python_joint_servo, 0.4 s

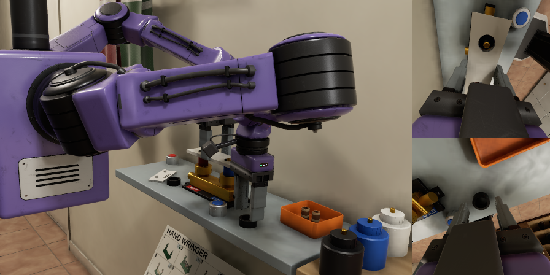R joints 111 55 63 123 -58 -91 102, 417 -187 36, 0 0 -100, -18 -98 0, 55. L joints 125 12 60 95 -32 -82 5, 460 -5 109, 0 0 -100, -100 -7 0, 55. Torso joints 691. Base. Camera -95 -771 347, 55 81 -21, 83 -56 3
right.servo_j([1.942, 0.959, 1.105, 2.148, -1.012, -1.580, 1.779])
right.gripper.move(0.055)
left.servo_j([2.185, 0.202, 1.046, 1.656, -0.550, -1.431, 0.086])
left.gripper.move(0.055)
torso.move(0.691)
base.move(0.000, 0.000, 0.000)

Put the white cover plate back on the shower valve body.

left.servo_j([2.180, 0.203, 1.041, 1.661, -0.561, -1.420, 0.084])
left.gripper.move(0.045)
